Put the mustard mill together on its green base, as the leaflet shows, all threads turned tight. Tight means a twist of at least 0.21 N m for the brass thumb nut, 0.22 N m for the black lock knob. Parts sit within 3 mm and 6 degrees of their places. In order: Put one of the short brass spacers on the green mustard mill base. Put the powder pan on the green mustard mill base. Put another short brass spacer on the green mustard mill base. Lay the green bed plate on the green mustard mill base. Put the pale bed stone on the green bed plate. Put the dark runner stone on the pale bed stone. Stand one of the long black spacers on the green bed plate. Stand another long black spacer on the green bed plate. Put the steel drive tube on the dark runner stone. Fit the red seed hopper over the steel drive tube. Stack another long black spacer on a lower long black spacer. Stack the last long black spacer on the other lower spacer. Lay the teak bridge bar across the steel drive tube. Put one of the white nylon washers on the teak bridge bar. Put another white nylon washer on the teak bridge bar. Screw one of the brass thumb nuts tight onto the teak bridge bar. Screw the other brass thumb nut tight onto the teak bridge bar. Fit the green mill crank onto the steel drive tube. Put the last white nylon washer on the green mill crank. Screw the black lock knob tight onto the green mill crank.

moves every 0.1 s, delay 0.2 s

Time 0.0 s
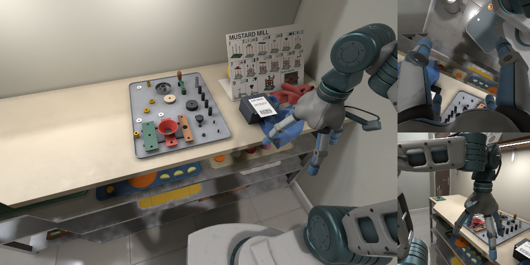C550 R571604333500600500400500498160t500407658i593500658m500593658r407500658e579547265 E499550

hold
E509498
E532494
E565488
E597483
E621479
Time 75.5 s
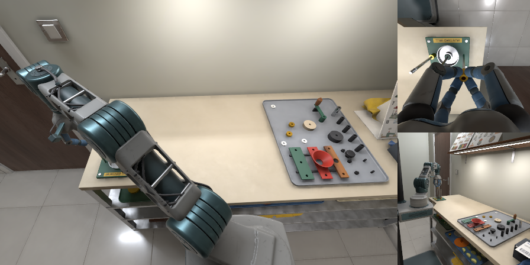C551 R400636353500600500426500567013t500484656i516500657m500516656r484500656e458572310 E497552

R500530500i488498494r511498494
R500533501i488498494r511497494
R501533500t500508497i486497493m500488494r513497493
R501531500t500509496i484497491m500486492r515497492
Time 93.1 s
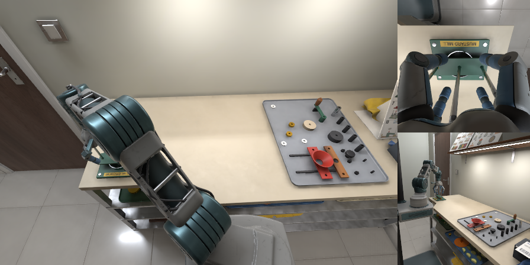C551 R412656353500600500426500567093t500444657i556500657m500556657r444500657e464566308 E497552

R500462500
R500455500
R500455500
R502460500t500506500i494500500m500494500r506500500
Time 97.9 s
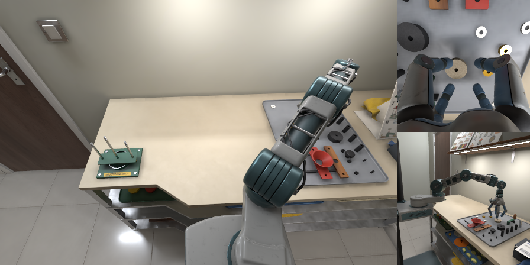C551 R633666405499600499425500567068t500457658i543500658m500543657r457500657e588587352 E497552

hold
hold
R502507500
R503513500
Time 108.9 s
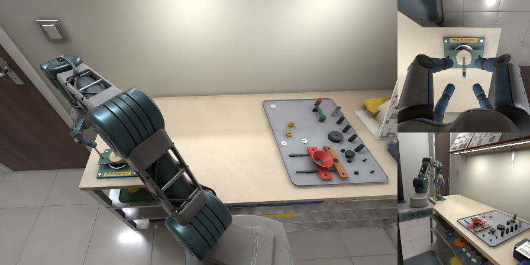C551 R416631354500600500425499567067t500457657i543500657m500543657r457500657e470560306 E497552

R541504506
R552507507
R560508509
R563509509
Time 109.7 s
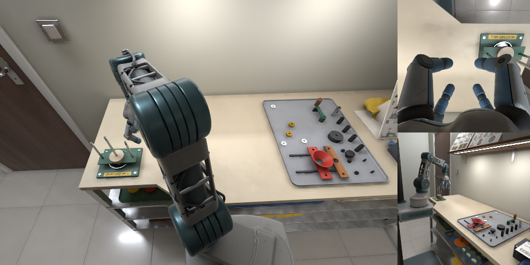C551 R457635359499600500425499566068t500457657i543500657m500543657r457500657e490550299 E497552

R563509509e516497499
R563509509
R563509508
R564509509
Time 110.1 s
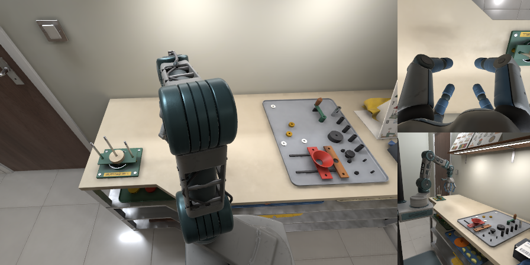C551 R484638363499600500425499566068t500457657i543500657m500543657r456500657e499547298 E497552

R563509509
R563509508
R563509508
R563509508
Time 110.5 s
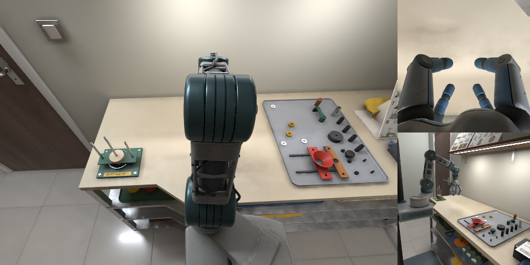C551 R511643367499600500425499566068t500457657i543500657m500543657r456500657e507547301 E497552

R563509509
R563509509
R563509509
R563509509
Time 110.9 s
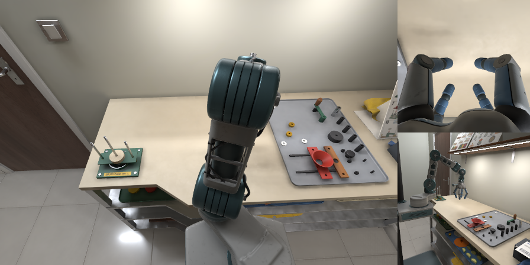C551 R539647371499600500425500566068t500457657i543500657m500543657r456500657e517547309 E497552

R563509508e532508524
R563509508
R562509508
R563509509
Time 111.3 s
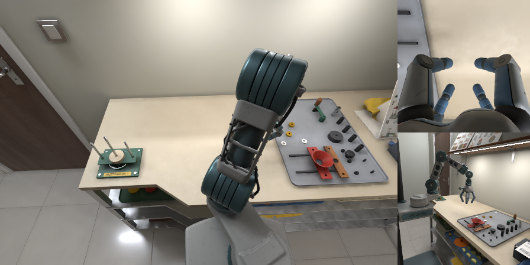C551 R566651374499600500425500566068t500457657i543500657m500543657r456500657e531550320 E497552

R564509509
R563509508
R563509508
R563509509
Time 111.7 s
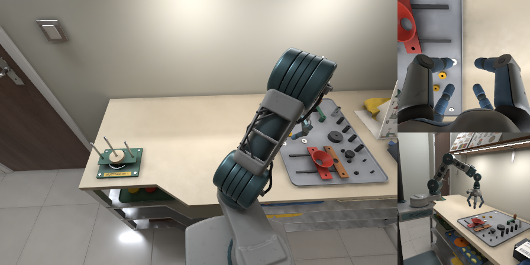C551 R593655378499600499425500566068t500457657i543500657m500543657r456500657e549555330 E497552

R563510509
R563510509
R563509508
R562509509e547533509
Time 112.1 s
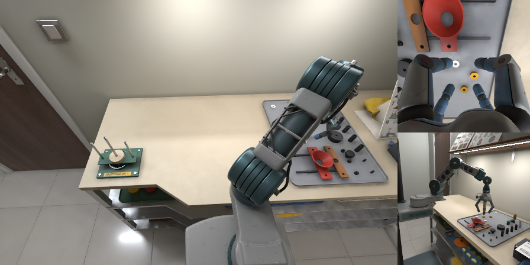C551 R621659382499600499425500567068t500457657i543500657m500543657r456500657e570563337 E497552

R561509509e547537508
R556508508
R549508507
R535510505
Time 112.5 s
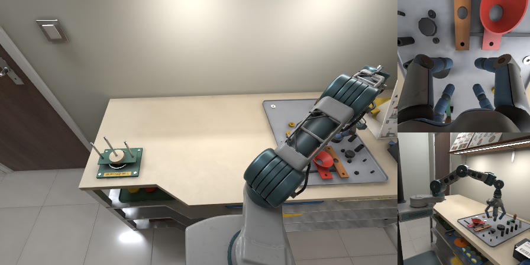C551 R647663386499600499425500567068t500457657i543500657m500543657r456500657e591578341 E497552

R522512504
R510508503
hold
hold
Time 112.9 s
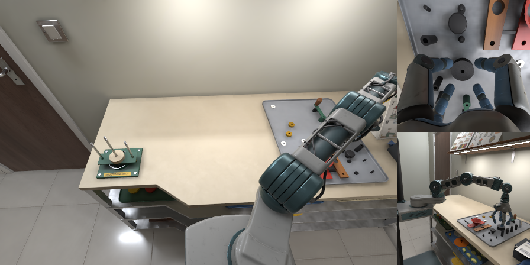C551 R661667387499600499425500567068t500457657i543500657m500543657r456500657e606591342 E497552

hold
hold
hold
R500507500
R500514500
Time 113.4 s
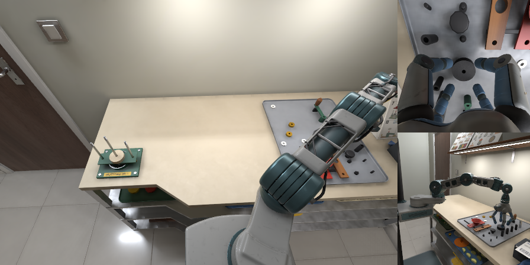C551 R661667388500600500425500567068t500457657i543500657m500543657r456500657e606592342 E497552

R500516500
R500513500
R500507500
hold
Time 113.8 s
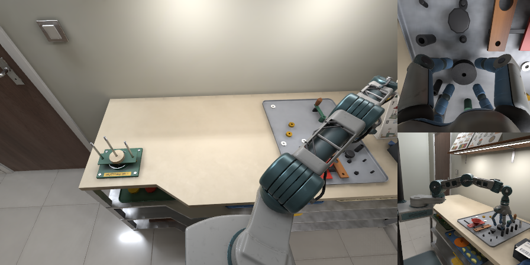C551 R661672388500600500425500567068t500457657i543500657m500543657r456500657e607594342 E497552

hold
Rt500505500i495500500m500495500r505500500
Ri491500500m500491500r509500500
Rt500505500i496500500m500496500r504500500
Rt500505500i496500500m500496500r504500500
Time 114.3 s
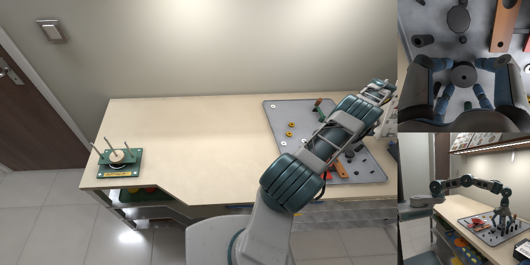C551 R661674388500600500425500567066t500458657i542500657m500543657r457500657e607594343 E497552

Rt500501500i499500500m500500501r500500501
Rt500503499i494500499m500494499r506500499
Rt500507497i487500496m500487496r512500496
Rt500511496i481500493m500481493r518500493
